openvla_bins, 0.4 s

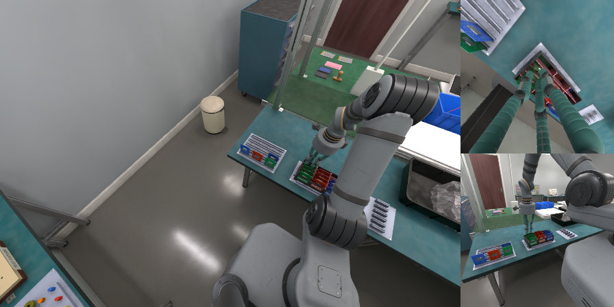R 386 41 823, 0 53 85, 56 -70 44, 20. Base. Camera 1584, 0 -54 -84

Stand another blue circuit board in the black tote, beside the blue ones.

68 108 134 128 128 128 44 128 128 128
